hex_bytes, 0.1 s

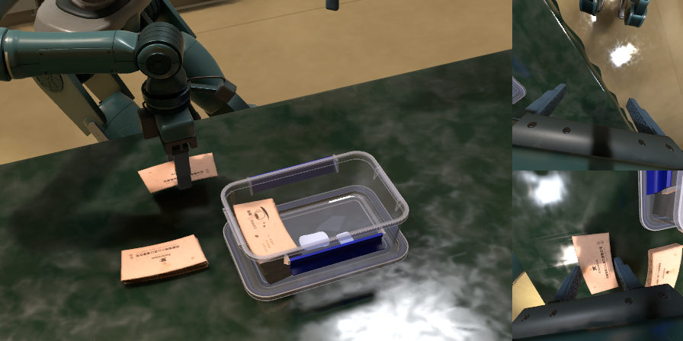R -162 749 879, -1 100 0, 32 0 -95, 60. L 119 610 1166, 0 100 0, 47 0 88, 110. Camera 801, -4 66 75, 100 6 0

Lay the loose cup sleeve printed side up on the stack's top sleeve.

73B8CE7F27FC80582D7BB8007FF800800800801000
